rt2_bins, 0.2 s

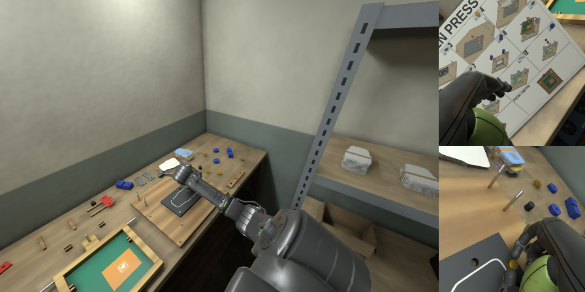R 524 -461 823, 4 -5 -100, 50 -86 6, 6, tips 18 32 105, 19 61 108, 6 44 63, -10 42 56, -22 42 51. L 331 357 969, -1 -1 -100, -91 42 0, 96, tips 15 12 123, 21 -106 124, 4 -106 125, -13 -107 122, -28 -104 102. Base. Head -54 31. Camera 74 -73 1419, 50 -69 -52, -81 -58 0

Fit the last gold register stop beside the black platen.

0 127 127 138 128 128 128 218 128 126 129 128 130 128 128 128 132 128 128 131 128 127 130 128 128 128 128 128 128 0 128 128 128 128 128 128 128 128 128 128 128 128 128 128 128 128 128 128 128 128
